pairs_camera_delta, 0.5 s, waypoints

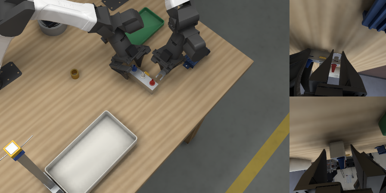R -45 -89 1232, 46 70 54, 65 -68 33, 62. L 72 -92 1227, -39 67 63, 75 63 -20, 21. Camera 1956, 4 -41 -91

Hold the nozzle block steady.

R: position x=-6 y=+2 z=+6 rotation rx=+0.5 ry=-1.3 rz=+0.2 grip=-40 | L: position x=-8 y=+8 z=-5 rotation rx=-1.7 ry=+3.9 rz=+2.2 grip=-10
